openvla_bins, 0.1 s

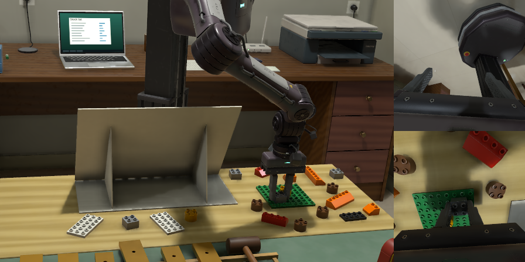R 225 174 1628, -7 94 34, -97 2 -25, 30. L 280 81 2249, -55 78 28, -16 23 -96, 110. Base. Camera 1472, 6 -94 -34

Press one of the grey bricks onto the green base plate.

128 127 128 128 128 128 103 128 128 128 128 128 128 255 128 128 128
